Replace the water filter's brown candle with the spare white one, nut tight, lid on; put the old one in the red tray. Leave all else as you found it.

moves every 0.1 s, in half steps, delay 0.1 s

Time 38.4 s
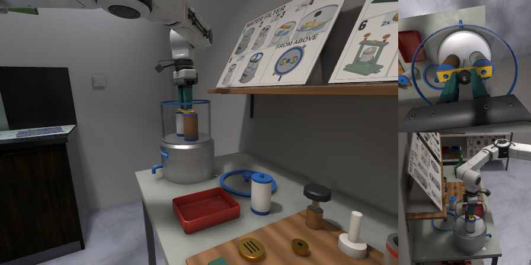C511 R488515430500600500438500578028e468450350

R500500500500474500500
hold
R500498500500508500500
R500498500500544500500
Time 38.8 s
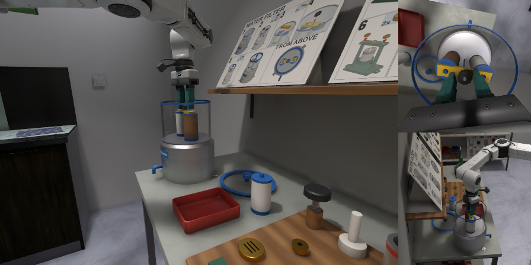C511 R488515430500600500430500572037e468450350

R500498500500584500500
R500500500500606500500
R498500499500610500500e499512502
R498500499500612500500
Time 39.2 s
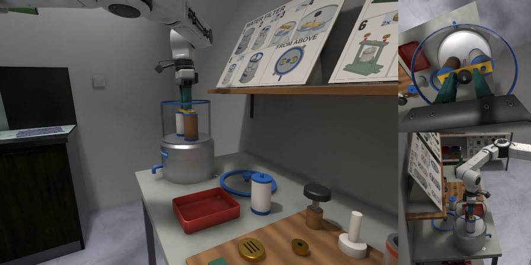C511 R488515430500600500491500600037e468451350

R500498500500612500500
R500500500500610500500
R500500500500610500500
R500500500500610500500
